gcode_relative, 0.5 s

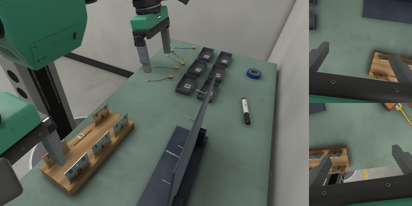R 565 -441 260, 0 0 -100, 0 -100 0, 110. L 550 -19 241, 24 0 -97, -2 -100 0, 110. Camera 754 -463 514, -31 67 -67, 89 45 3

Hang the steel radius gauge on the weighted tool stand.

T1 G91 G1 X0.5 Y0.2 Z-0.2
T2 G91 G1 X-87.2 Y-48.9 Z-44.8 A-0.3 B-13.7 C-1.4 S76.0
